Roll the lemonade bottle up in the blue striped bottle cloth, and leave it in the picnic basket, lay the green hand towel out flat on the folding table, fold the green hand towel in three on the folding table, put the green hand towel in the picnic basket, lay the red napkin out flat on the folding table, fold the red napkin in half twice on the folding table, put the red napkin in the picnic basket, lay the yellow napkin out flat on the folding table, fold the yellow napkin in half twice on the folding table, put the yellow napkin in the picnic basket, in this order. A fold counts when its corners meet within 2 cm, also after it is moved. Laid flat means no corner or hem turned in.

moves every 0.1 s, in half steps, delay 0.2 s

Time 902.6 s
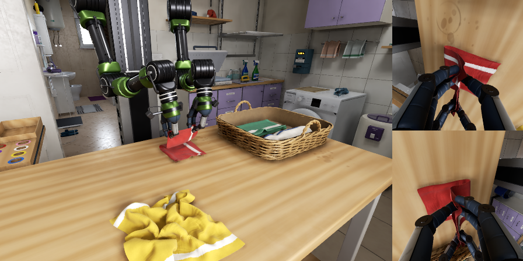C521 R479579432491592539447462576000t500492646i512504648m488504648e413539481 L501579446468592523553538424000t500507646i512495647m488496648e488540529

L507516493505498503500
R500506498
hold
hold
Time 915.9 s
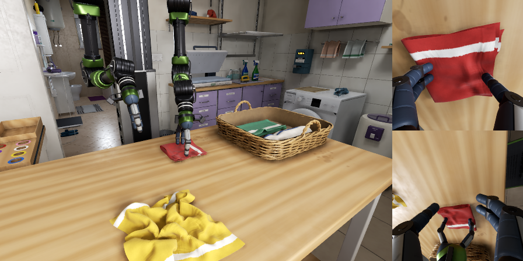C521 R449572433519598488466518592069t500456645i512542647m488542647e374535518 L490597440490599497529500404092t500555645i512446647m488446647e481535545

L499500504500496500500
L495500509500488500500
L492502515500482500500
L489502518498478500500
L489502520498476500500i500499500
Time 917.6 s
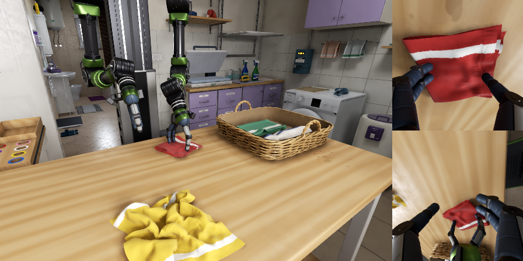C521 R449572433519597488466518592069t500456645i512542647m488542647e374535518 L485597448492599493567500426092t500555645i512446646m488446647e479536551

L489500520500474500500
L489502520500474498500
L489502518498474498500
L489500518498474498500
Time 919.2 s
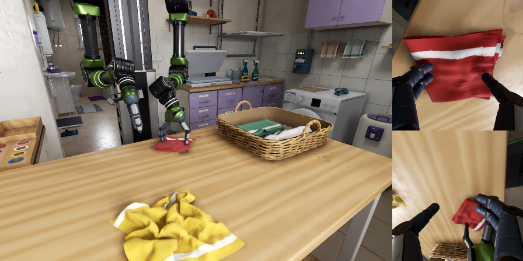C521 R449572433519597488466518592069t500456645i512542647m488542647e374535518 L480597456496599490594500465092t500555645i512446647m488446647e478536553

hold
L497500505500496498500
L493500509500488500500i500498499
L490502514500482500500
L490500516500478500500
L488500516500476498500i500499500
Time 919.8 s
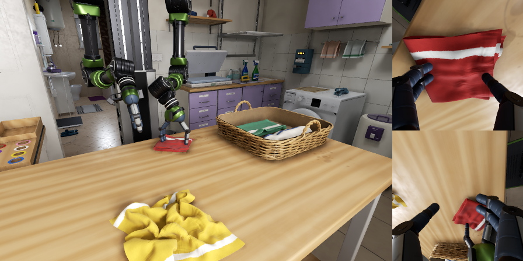C521 R449572433519598488466518592069t500456645i512542647m488542647e374535518 L479597457496599490595500469092t500555645i512446646m488446647e478536553

L488500516500474498500
L488500516500474500500
L489502518500474500500
L491502518500474500500i500500501
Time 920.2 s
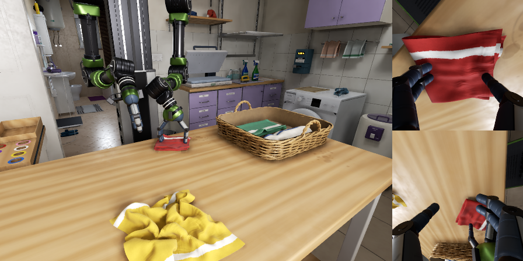C521 R448572433519597488466518592069t500456645i512542647m488542647e374535518 L478597459498599490598500481092t500555645i512445646m488446647e477536553

L491500518500474500500
L491502518500474500500
L489502518500474498500
L489502518500474498500
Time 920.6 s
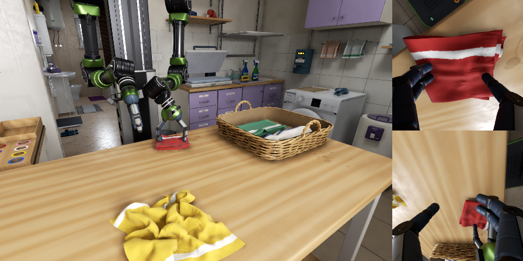C521 R449572433519598488466518592069t500456645i512542647m488542647e374535518 L476597462499599489600500496092t500555645i512446647m488446647e477536553

L489502518500474498500
L489502518500474500500
L489502518500474500500
L489502518500474500500
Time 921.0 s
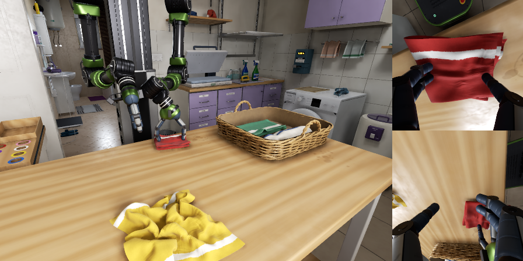C521 R449572433519598488466518592069t500456645i512542647m488542647e374535518 L475597464501599489600500510092t500555645i512446647m488446647e476536552

L489502518500474500500i500499500
L489502518502478498500
L489502518
L489502518502492498500
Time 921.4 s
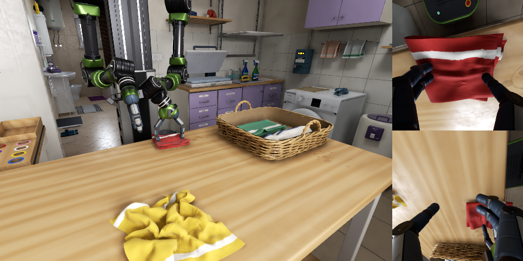C521 R449572433519598488466518592069t500456645i512542647m488542647e374535518 L473597467502599489597501524092t500555645i512446647m488446647e476536552

L489502520
L489502520500498500500i500499500
L489502520
L491502518
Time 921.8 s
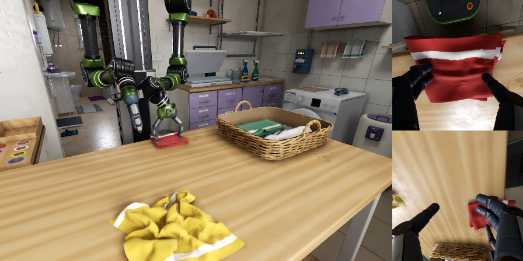C521 R448572433519597488466518592069t500456645i512542647m488542647e374535518 L471597469503599490596500529092t500555645i512446647m488446647e476536552

L491502518
L492502515
hold
Li500501500
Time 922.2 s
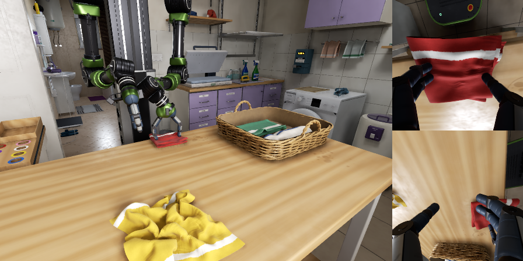C521 R449572433519598488466518592069t500456645i512542647m488542647e374535518 L470597471503599489596500529092t500555645i512445647m488446647e476536554

hold
L499502504
hold
Li500501500
hold
L499496504
L499490504
L500482502i500501501
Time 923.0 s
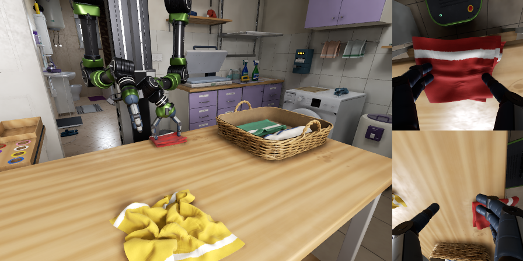C521 R449572433519598488466518592069t500456645i512542647m488542647e374535518 L469597472503599490596500529092t500555645i512445646m488446647e476536555

L500478502
L500476502500508500500
L503476504500520500500
R499500504 L503480506500524500500
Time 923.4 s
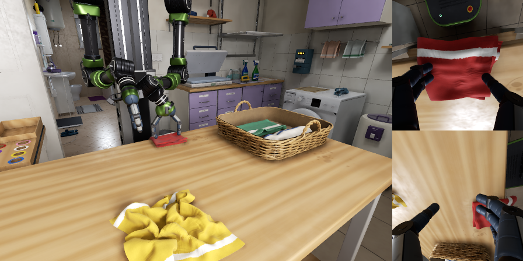C521 R449572433519598488466518592069t500456645i512542647m488542647e374535518 L469595472503599490596500529092t500555645i512446647m488446647e476536555

L503488504500520500500
hold
L500498502
R500498502
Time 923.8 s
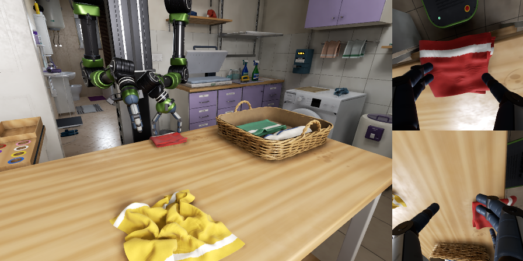C521 R448572433519598488466518592069t500456645i512542647m488542647e373535518 L470592473502599490598500519092t500555645i512446647m488446647e477537557

hold
hold
R501500506t500509500i500492500m500492500 L503492506500514500500t500491500i500507499m500509500
R499500508t500512500i500488500m500488500 L508486509500528500500t500488500i500510499m500512500
R498502511t500512500i500488500m500488500 L514482512500538500500t500488500i500511500m500512500
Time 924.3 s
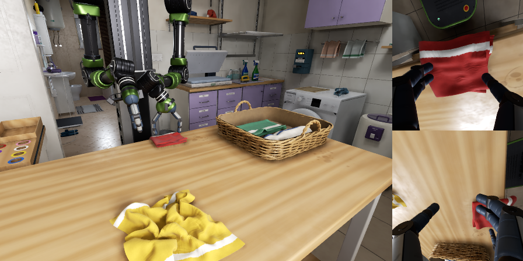C521 R448572433519598488466518592069t500456645i512542647m488542647e373535518 L470592473502599490599500517092t500555645i512446647m488446647e477537558

R498502512t500512500i500488500m500488500 L518482513498542500500t500488500i500512500m500512500
R500502514t500502500i500498500m500499500 L521484517498544498500t500488500i500512500m500512500
R501502516t500507499i500495499m500495499 L519484517500546498500t500488500i500512500m500512500
R499504518t500504500i500495500m500495500 L519488515500546498500t500488500i500512500m500512500
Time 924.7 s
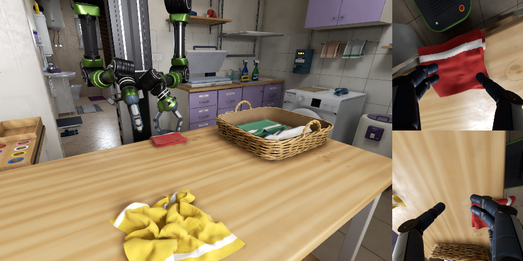C521 R448572434519598488466518592044t500469645i512530647m488530647e373535519 L471589474500599490600500500067t500542646i512458647m488459647e479537562

R499504518t500506499i500495499m500495499 L516490513500546500500t500490500i500512500m500511500
R500506522504498501500t500502500i500498500m500498500 L516496513500546500500t500496499i500503499m500503499
R504508524507494503500t500503500i500497500m500498500 L516498513500546500500t500497500i500502500m500502500
R507510529509492505500t500508498i500494499m500494499 L516498513500546500500t500497500i500502500m500502500
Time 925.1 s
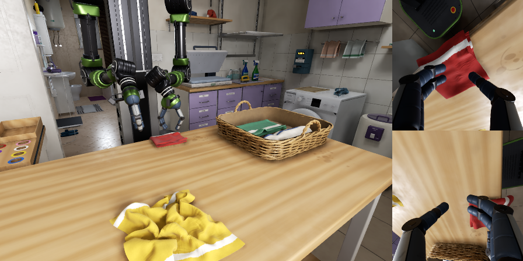C521 R448573437519598488466518592032t500475645i512525646m488525646e371535520 L474588476497599490597500475038t500528646i512472647m488473647e481537569

R510512535509492507500t500501500i500499500m500499500 L516498513498546500500t500491498i500507499m500507499
R513516540509492507500t500498501 L516498512498544500500t500499500i500501500m500501500
R516518546509492507500i500502501m500502501 L516498512498544498500t500494498i500505499m500505499
R516520550509490507500t500497501 L514500512500544498500t500503501i500500501m500499501
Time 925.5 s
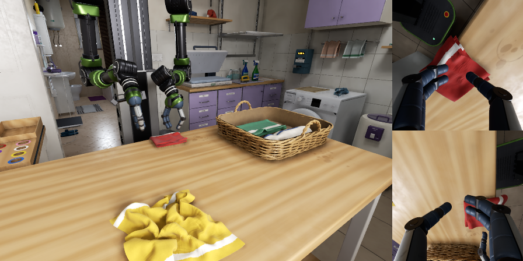C521 R449575441517598493463513592023t500481644i512521646m488521646e371534519 L477587478495599491588501452030t500523645i512476646m488477646e482536575

R517520552509490507500 L514500512500546500500t500503501
R517522554511490506500 L512500510500546500500
R519524554511492506500 L510498509500544500500
R519526552509492507500 L505498505498538500500m500499500
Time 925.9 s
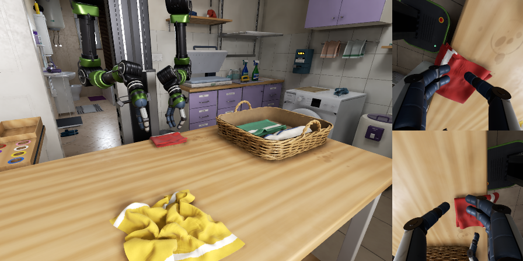C521 R452578448514599498458507590030t500476646i512523647m488523647e369534518 L479587479493599493573500432027t500522645i512478647m488478647e481535581

R516526550507492505500 L503500504498532500500
R514528548505490503500 L501504504
R512530549502490502500 L499506504
R512532549500490500500 L499508504500504500500
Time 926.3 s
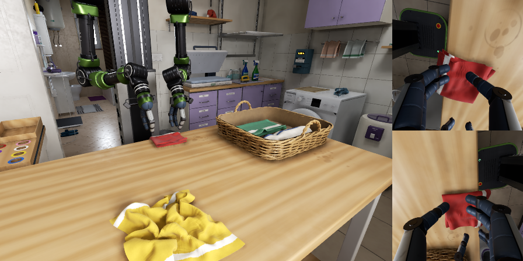C521 R455582456510599504453501589030t500476646i512523647m488523647e369535516 L481587480491599494556500417030t500524645i512477647m488477647e480535584

R512532547500490498500 L499508504
R510524535 L499506504
R506514521 L498504502
hold
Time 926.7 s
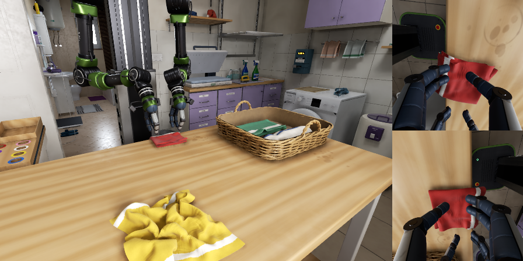C521 R457587464509599505449500586030t500476646i512523647m488523647e366534515 L480588481491599495552500415030t500524645i512477647m488477647e480534585

hold
hold
R498502500500500502500t500504500i500495500m500496500 L503500493500500498500t500496500i500505500m500505500
R500502498t500505500m500495500 L506502485502500498500t500495500
R502504498498500502500t500505500i500495500m500495500 L509504480501500496500t500495500i500506500m500506500
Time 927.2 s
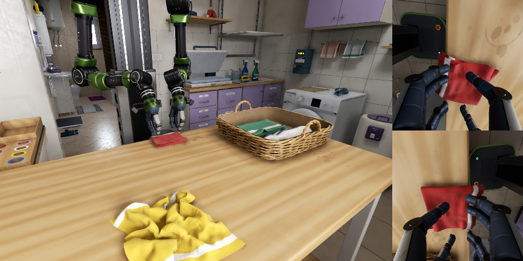C521 R458589467510599505447500585030t500476646i512523647m488523647e365534515 L480589481491599495552500415030t500524645i512477647m488477647e480534585

R502506498498500502500t500505500i500495500m500495500 L509506478t500495500i500505500m500505500
R502508500497500505500t500502499i500498499m500498499 L509506480501500496500t500497499i500503499m500503499
R502508500t500507497i500494498m500495498 L507506483t500493498i500506498m500506498
R502508500t500503499i500498499m500498499 L508508485502500498500t500498499i500502499m500502499
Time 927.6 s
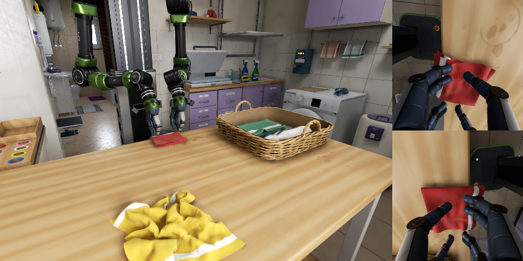C521 R458589466508600505447500585019t500481646i512518647m488518647e366534515 L482590478493600495552500415019t500519645i512483647m488483647e480535582

R500508500t500507498i500494499m500495499 L506510489502500498500t500494498i500505499m500505499
R500510500t500510497i500492498m500492498 L504510489t500503501i500498501m500498501
R498512500t500511495i500491497m500491497 L503512491t500502501m500498501
R498514500t500494503i500504502m500503502 L503514491t500503502
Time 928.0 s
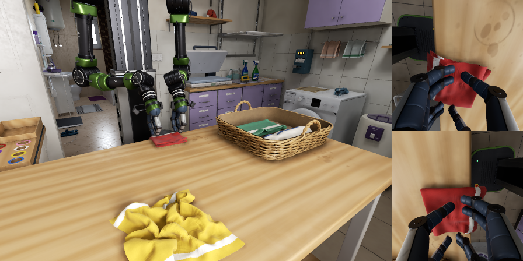C521 R458591466507600504447500585010t500487644i512513645m488515645e366534514 L483591475494600496552500415010t500514644i512487646m488487645e480536579

R498514500 L503514493
hold
hold
hold
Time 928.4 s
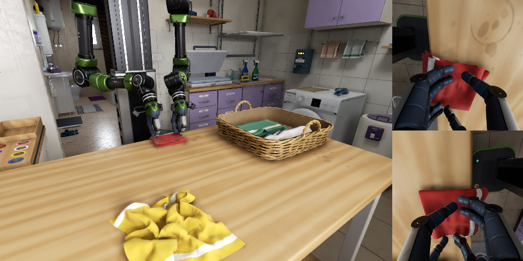C521 R458593466507600504447500585006t500488644i512511646m488512646e366534514 L484593474494600496552500415014t500516645i512485646m488485646e480536577

Ri500501500
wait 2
R500500500 L498502502
R500504500 L498504502
R500506502 L498506502
R498508502 L500506500
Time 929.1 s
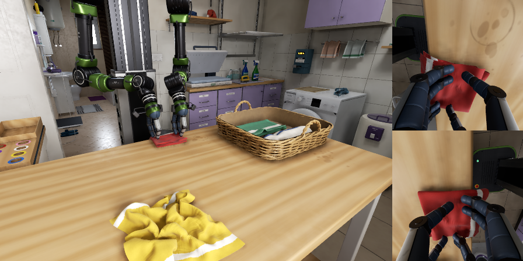C521 R458594466507600504447500585013t500484646i512515647m488515647e366534514 L484594474494600496552500415014t500516646i512485646m488485646e479536577

R498508502 L500508500
R498508502 L500508500
R500508502 L498508502
R500508502 L498508502
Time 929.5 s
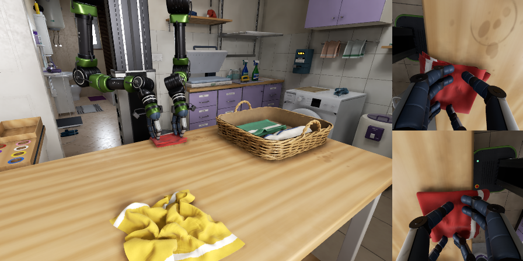C521 R458595466507600504447500585013t500484646i512515647m488515647e366534514 L484595473494600496552500415014t500516646i512485646m488485646e479536577

R500508500 L498508502
R500508500 L500508502
L500506502
R498498502 L500498502
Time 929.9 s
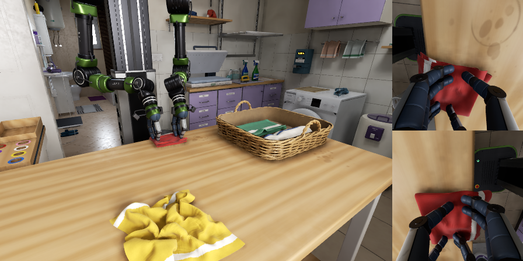C521 R458596466507600504447500585013t500484646i512515647m488515647e367534514 L484597474494600496552500415014t500516646i512485646m488485646e479536577

hold
Li500499501
hold
Li500499501
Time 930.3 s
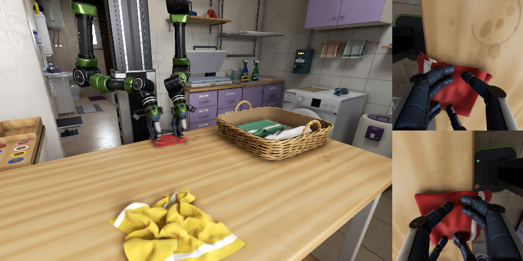C521 R458596466507600504447500585013t500484646i512515646m488515647e367534514 L484597474495600496552500415014t500516646i512486646m488485646e479536577

L498500502
hold
R500502500
hold
R500504502
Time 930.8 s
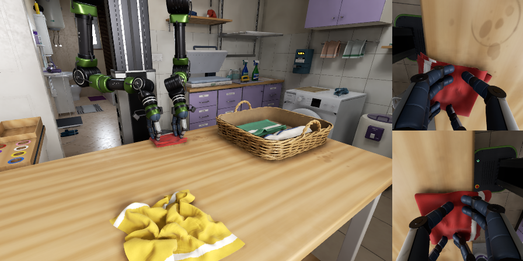C521 R458596466507600504447500585013t500484646i512515647m488515647e367534514 L484596474494600496552500415013t500516646i512486647m488485646e479536577

L500502500
R498502502
L500502502i500498500
R500502500500496500500 L499502504500496500500
R500502500500494500500 L497500507500494500500
R500502500500492500500i500501501 L497500509500492500500i500498501
R498502500500492500500 L497500509500492500500
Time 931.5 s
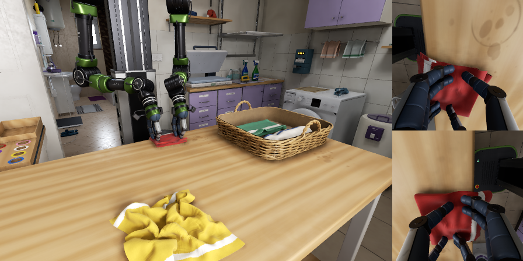C521 R458597466507600504447500585013t500484646i512514646m488515647e367534514 L484597474494600496553500415014t500516646i512486646m488485646e479536577

R498502502500492500500 L497502509500492500500i500498501
R498502502500492500500 L497502509500492500500
R498502502500492500500t500500499 L497502509500492500500
R500502500498492500500i500502500 L497502509500492500500
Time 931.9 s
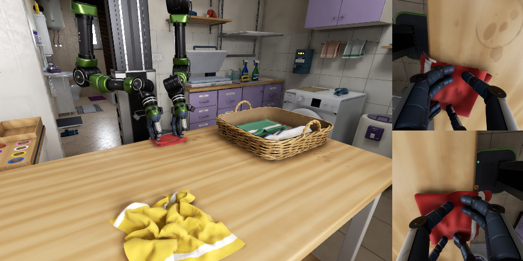C521 R458597466506600504443500582013t500484646i512515647m488515647e367534514 L483597475495600496556500417014t500516646i512485646m488485646e480536577

R500502500500492500500 L495502509500492500500
R500502500500492500500 L495502509500492500500
R498500500500492500500t500500501 L495502509500492500500i500497501
R498502500500492500500i500501501 L495502509500492500500
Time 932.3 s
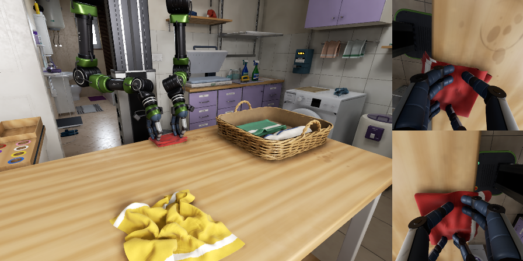C521 R458597466506600504440500580013t500484645i512515646m488515647e367534514 L483597476495600496560500420014t500516646i512485646m488485646e480536578

R498502502500492500500 L495502509500492500500
R498502502500492500500 L495502509500492500500
R498502502500492500500i500501501 L497502509500492500500
R498502500500492500500t500499500 L497502509500492500500t500501499
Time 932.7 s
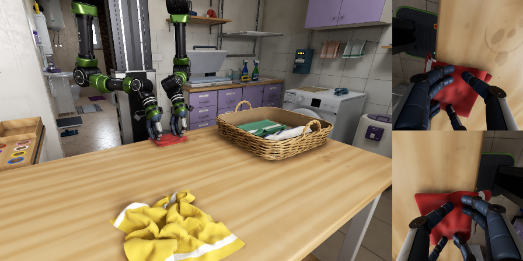C521 R458597466506600505437500577013t500484646i512515646m488515647e367534515 L482597477495600496563500423014t500516646i512485646m488485646e480536579

Li500497502
R500502500
Ri500501501 Lt500501500
Lt500498500i500501500m500502500
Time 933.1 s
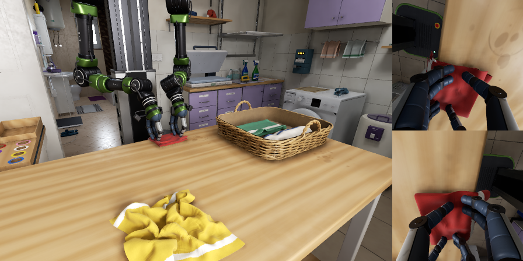C521 R458597466505600505434500575013t500484646i512515646m488515647e367534515 L482597478495600495566500425014t500516645i512486646m488485646e481536579

Lt500493498i500504498m500505498
Ri500501501 Lt500490496i500506497m500507497
Lt500493498i500505498m500505498
Lt500499500i500501500m500501500
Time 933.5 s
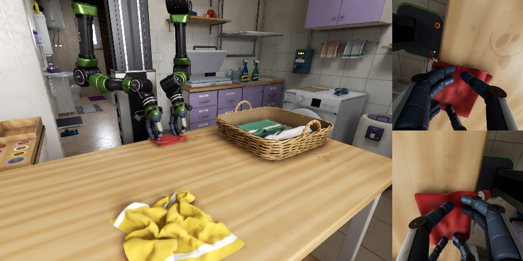C521 R458597466505600505433500574014t500484646i512515647m488515647e367534515 L482597478495600496567500426008t500513644i512488645m488488646e481536579

Lt500503502i500499501m500499501
hold
Lt500503501i500498501m500499501
Lt500502501m500499501
R498498500 L500498500t500502501i500498501m500498501
R498492500 L500490500t500502501
R498486500 L500484500
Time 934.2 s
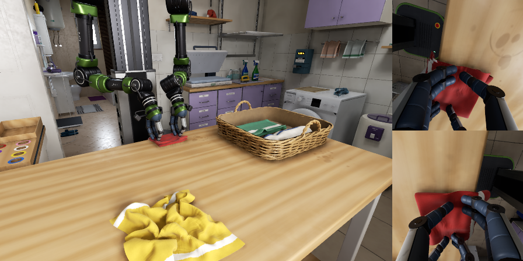C521 R458596466505600505433499574014t500484646i512515647m488515647e367534515 L482597478495600495567500425005t500512644i512490645m488489646e481536579

R500480502 L498480502i500498501
R500480502 L498480502t500503501i500496501m500497501
Ri500499499
hold
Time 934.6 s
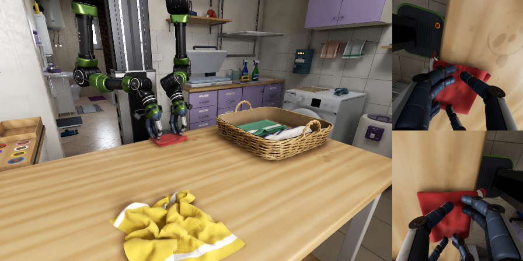C521 R458595465505600505433500574014t500484646i512516647m488515647e367534515 L482595478495600496567500425008t500513645i512489646m488488646e481536579

Lm500498500
hold
hold
R493484507492506491500t500493500i500508500m500508500 L492484512491506497500t500507500i500492500m500493500
R486470514487512484500t500484500i500516500m500516500 L481470521483514495500t500516500i500484500m500485500
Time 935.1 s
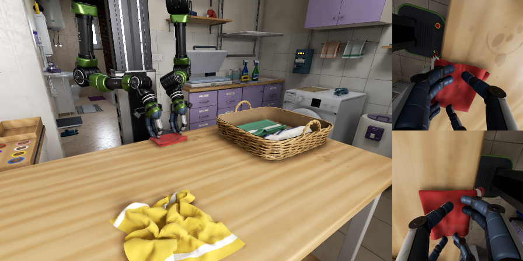C521 R458593466505600505433500574014t500484646i512515646m488515647e366534515 L482594478495600496567500425013t500516646i512486646m488485647e481536580

R480462524482518479500t500477500i500523500m500523500 L475460531476520492500t500523500i500477500m500477500
R476462526482518477500t500478500i500522500m500522500 L471460533472522490500t500522500i500478500m500477500
R476470528482520477500 L473468533470522489500
R478478526482518475500 L473478533470520489500
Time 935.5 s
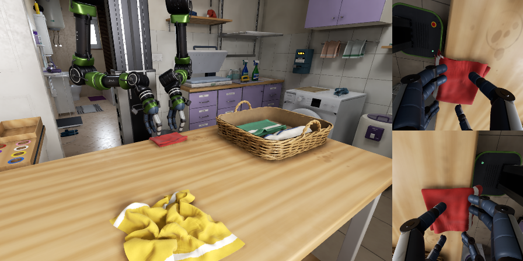C521 R456589467513599498438509578048t500466646i512532647m488532647e361533517 L479589481497599487561492421047t500533646i512469647m488469647e482534585

R478490528478514475500 L475490535471514486500m500497500
R477498530474508478500 L474500537471508485500
R475508535470502479500 L474508537471504483500i500499500
R474514537468500481500 L472514537468502481500
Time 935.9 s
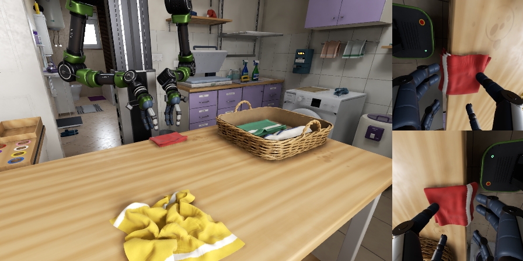C521 R453586471525596486448526582069t500456646i512542647m488542647e348528516 L476586486503596472552475419069t500544646i512458647m488457647e488530597

R473518535468500479500 L473518535468502481500
R477520532468500479500 L477520532466502481500
R484522525468500479500 L484522525467502483500
R489524518470500479500 L489526518469502483500
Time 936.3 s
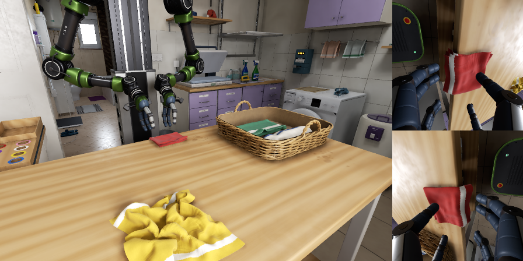C521 R449588477534589470452544576069t500456646i512542647m488543647e339524505 L471588491512589456548456424069t500544646i512458647m488457647e500527600

R496528511472500480500 L493530509471500485500
R499534506475500482500 L495534505475500484500
R500540502477500486500 L498540500475500486500
R500542498478500487500 L500542498478500487500
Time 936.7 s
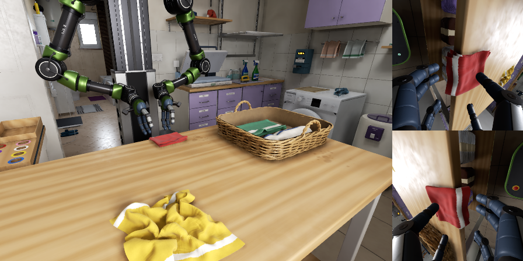C521 R447592479544579456458561568069t500456646i512542647m488543647e340524491 L470592493520579442542440432069t500544646i512458647m488457647e509527594

R502532498484500490500 L500532498484500490500
L500520500
hold
hold
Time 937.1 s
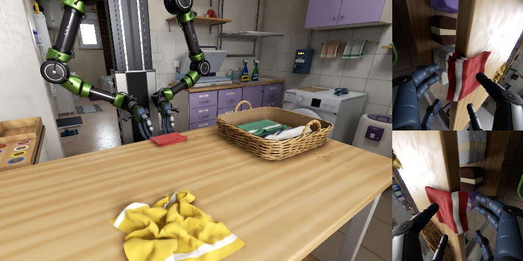C521 R447598479549570448463571560069t500456646i512542647m488543647e347526487 L470598493525571434538430440069t500544646i512458647m488457647e509529588

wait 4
R500500500 L500500500
hold
hold
L504506497
L509510494
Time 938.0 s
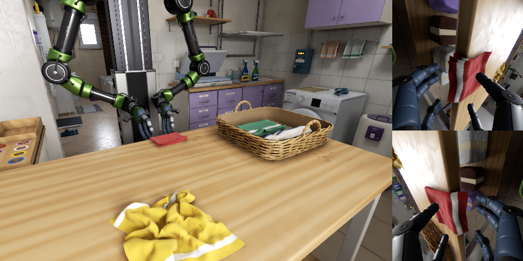C521 R447598478549570448463571560069t500456646i512542647m488543647e347527487 L470599493525570433537429440069t500544646i512458647m488457647e508529587

L511514494
L511516494
L508516497
L506514497
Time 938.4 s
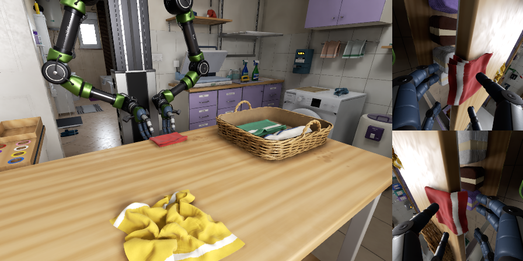C521 R447598478549570448463571560069t500456646i512542647m488543647e347527487 L471600492525570433537429440069t500544646i512458647m488457647e507529587

L504512497
L502510498
L500510498
L500508500
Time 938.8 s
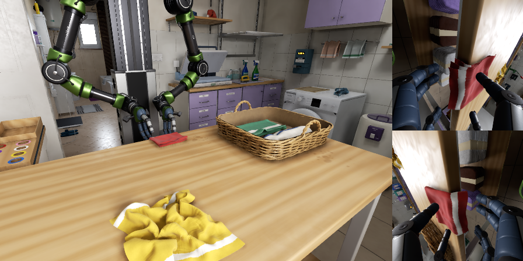C521 R447598478549570448463571560069t500456646i512542647m488543647e347527487 L472603491525570433537429440069t500544646i512458647m488457647e506530588

L500508500
L500508500
hold
L500506502
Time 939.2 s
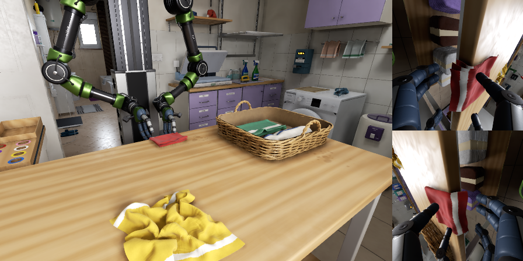C521 R447598478549570448463571560069t500456646i512542647m488543647e347527487 L472604491525570433537429440069t500544646i512458647m488457647e505530587

hold
L500502502
hold
hold
